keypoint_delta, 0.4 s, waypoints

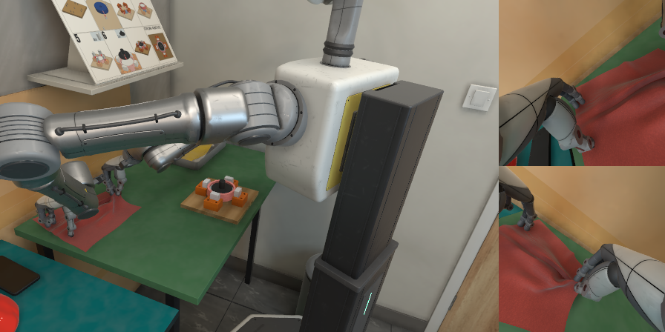R -379 651 996, 0 100 0, -91 0 40, 0, tips 17 44 134, 26 60 136, 7 60 135, -11 47 60. L -486 680 829, 0 100 0, 91 0 -41, 69, tips 12 -8 134, 26 -94 136, 7 -93 135, -11 -43 72. Base. Camera 696, 5 46 89, 100 -10 0

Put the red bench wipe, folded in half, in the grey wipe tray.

R500500500495501502503501498t502517493i498489495m500492496r500500500 L499503500488499506519500493t501492500i500508500m500505500r500501500 B500500500
